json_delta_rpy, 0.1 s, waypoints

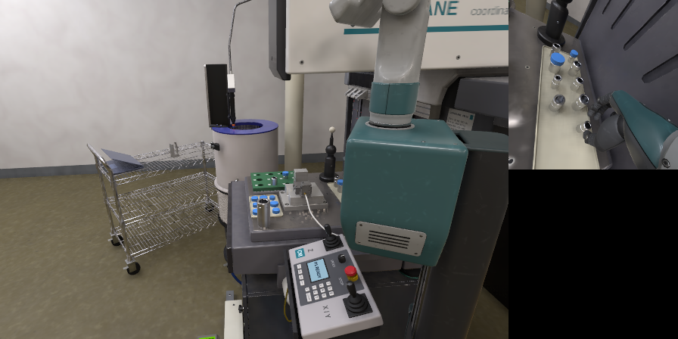R 69 -605 68, 0 0 -100, -16 -99 0, 27, tips 15 26 124, 24 68 125, 6 68 125, -10 41 66, -22 39 59. Base. Camera 61 570 610, 38 -85 -36, -92 -40 -3

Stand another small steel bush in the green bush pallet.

{"arm": {"position": {"x": 0.0, "y": 0.1, "z": -25.4}, "rotation": {"roll": 0.0, "pitch": -0.1, "yaw": 0.2}, "grip": 0.27, "thumb": {"thumb_x": 0.1, "thumb_y": -0.2, "thumb_z": 0.0}, "middle": {"middle_x": 0.0, "middle_y": 0.1, "middle_z": 0.0}, "ring": {"ring_x": 0.0, "ring_y": 0.0, "ring_z": -0.8}, "little": {"little_x": 0.2, "little_y": -0.2, "little_z": -0.5}}, "base": {"forward": -0.1, "left": 0.0, "turn_left": 0.1}}
